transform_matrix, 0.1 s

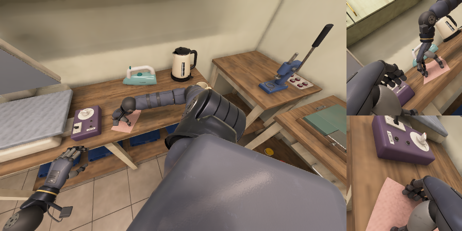R 529 -293 15, 0 0 -100, 100 9 0, 68, tips 14 6 124, 21 89 126, 4 89 125, -13 90 121, -28 92 108. L 507 -43 91, 23 -63 -74, -25 70 -67, 60, tips 15 -9 124, 21 -84 125, 4 -84 125, -12 -85 121, -28 -87 109. Camera 81 -67 618, 25 -54 -80, -91 -42 0
right matrix: -0.089 0.996 0.003 0.529 0.996 0.089 -0.003 -0.293 -0.003 0.003 -1.000 0.015; gripper: 0.068; thumb: 0.014 0.006 0.124; index: 0.021 0.089 0.126; middle: 0.004 0.089 0.125; ring: -0.013 0.090 0.121; little: -0.028 0.092 0.108
left matrix: -0.941 -0.250 0.227 0.507 -0.338 0.699 -0.630 -0.043 -0.001 -0.670 -0.742 0.091; gripper: 0.060; thumb: 0.015 -0.009 0.124; index: 0.021 -0.084 0.125; middle: 0.004 -0.084 0.125; ring: -0.012 -0.085 0.121; little: -0.028 -0.087 0.109

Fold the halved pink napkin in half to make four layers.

right matrix: -0.253 0.968 0.002 0.514 0.968 0.253 0.002 -0.281 0.001 0.002 -1.000 0.012; gripper: 0.071; thumb: 0.015 0.003 0.125; middle: 0.004 0.089 0.126; little: -0.028 0.091 0.108
left matrix: -0.941 -0.251 0.227 0.507 -0.338 0.699 -0.630 -0.043 -0.001 -0.670 -0.743 0.091; index: 0.021 -0.085 0.125; little: -0.027 -0.087 0.109
